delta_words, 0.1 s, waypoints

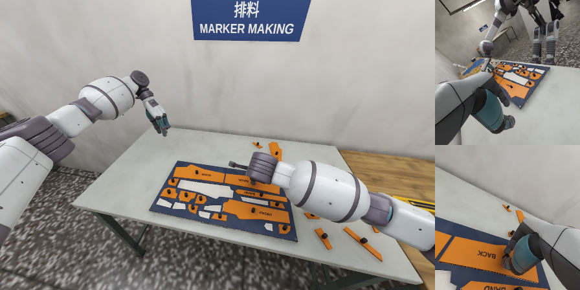R 174 561 438, 1 100 6, 47 -5 88, 1, tips 21 42 153, 24 72 155, 9 55 81. L -285 428 635, 6 100 -5, -80 7 60, 13, tips 21 -35 154, 23 -81 155, 9 -54 92. Base. Camera 603, 0 63 78, 100 0 0

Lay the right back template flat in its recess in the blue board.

R right 1 close 1t500499500i500499500m500500500 L right 0 tipaway 0t500500500i500500500m499500500 B499499500
